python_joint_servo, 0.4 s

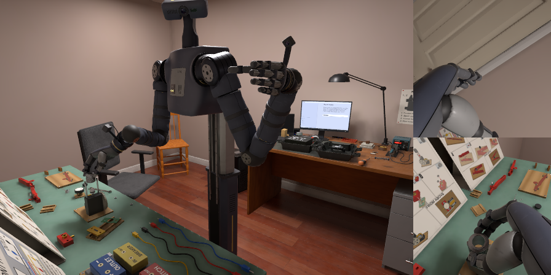R joints 5 3 -43 108 -40 -89 115, 489 -58 1018, 54 26 -80, 42 -91 0, 27, tips 16 24 125, 24 66 125, 7 67 125, -10 43 56, -22 42 51. L joints -14 15 99 137 86 -71 67, 236 535 1397, 95 -29 8, -29 -96 -1, 96, tips 15 12 123, 21 -106 124, 4 -106 125, -13 -107 122, -28 -104 102. Torso joints 906. Base. Camera 637 977 1383, -54 -81 -23, -83 56 -2
right.servo_j([0.096, 0.054, -0.755, 1.886, -0.703, -1.557, 2.001])
right.gripper.move(0.027)
right.move_thumb(0.016, 0.024, 0.125)
right.move_index(0.024, 0.066, 0.125)
right.move_middle(0.007, 0.067, 0.125)
right.move_ring(-0.010, 0.043, 0.056)
right.move_little(-0.022, 0.042, 0.051)
left.servo_j([-0.243, 0.256, 1.723, 2.391, 1.505, -1.232, 1.173])
left.gripper.move(0.096)
left.move_thumb(0.015, 0.012, 0.123)
left.move_index(0.021, -0.106, 0.124)
left.move_middle(0.004, -0.106, 0.125)
left.move_ring(-0.013, -0.107, 0.122)
left.move_little(-0.028, -0.104, 0.102)
torso.move(0.906)
base.move(0.000, 0.000, 0.000)

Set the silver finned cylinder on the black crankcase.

right.servo_j([0.118, 0.106, -0.815, 1.816, -0.672, -1.531, 2.113])
right.gripper.move(0.012)
right.move_thumb(0.017, 0.039, 0.121)
right.move_index(0.023, 0.058, 0.123)
right.move_middle(0.006, 0.059, 0.122)
right.move_little(-0.021, 0.041, 0.051)
left.servo_j([-0.243, 0.256, 1.724, 2.389, 1.507, -1.232, 1.172])
